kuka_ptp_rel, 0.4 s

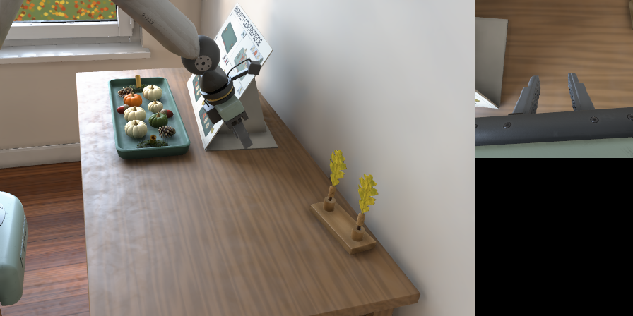R joints 62 27 -21 109 20 19 -10, 141 -573 104, 4 -46 -89, -100 -8 0, 38. Torso joints 390. Camera -767 -252 635, 81 -28 -52, -29 -96 6

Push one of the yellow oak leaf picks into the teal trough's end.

PTP_REL {A1 28.21, A2 -0.06, A3 21.42, A4 0.83, A5 7.18, A6 -10.15, A7 -21.35}
